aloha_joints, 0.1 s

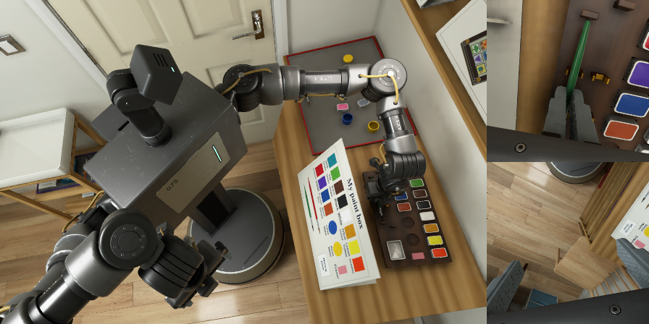R joints 143 26 -90 121 -83 52 -172, 354 -154 490, 0 0 -100, 0 100 0, 110. L joints 84 48 -106 93 -70 -5 91, 508 382 50, -1 0 -100, 69 73 0, 7. Torso joints 793. Base. Camera 533 -77 1178, -39 21 -90, 73 67 -16
[1.458, 0.838, -1.845, 1.615, -1.222, -0.087, 1.584, 0.06, 2.488, 0.452, -1.578, 2.111, -1.448, 0.906, -2.995, 1.00, 0.793, 0.000, 0.000, 0.000]

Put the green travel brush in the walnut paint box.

[1.441, 0.835, -1.846, 1.604, -1.207, -0.095, 1.580, 0.04, 2.489, 0.452, -1.577, 2.111, -1.449, 0.908, -2.997, 1.00, 0.792, 0.000, 0.000, 0.000]
